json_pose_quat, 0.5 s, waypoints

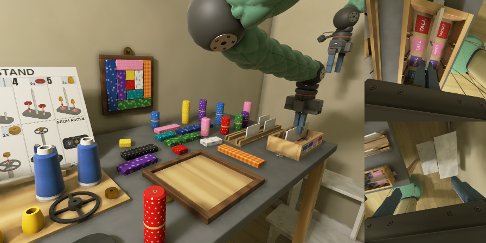R 545 -456 287, 0 0 -100, 0 -100 0, 110. L 524 -137 72, 0 0 -100, -100 -2 0, 4. Base. Camera 232 692 317, 72 -63 -29, -65 -76 5
{"right": {"position": [0.545, -0.456, 0.287], "rotation": [0.002, -1.000, 0.000, 0.001], "gripper": 0.110}, "left": {"position": [0.524, -0.137, 0.072], "rotation": [0.001, 0.713, -0.701, 0.000], "gripper": 0.004}, "base": [0.000, 0.000, 0.000]}

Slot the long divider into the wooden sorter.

{"right": {"position": [0.545, -0.456, 0.288], "rotation": [0.001, -1.000, 0.000, 0.000]}, "left": {"position": [0.524, -0.138, 0.053], "rotation": [0.001, 0.713, -0.701, 0.001], "gripper": 0.000}, "base": [-0.001, 0.000, -0.001]}
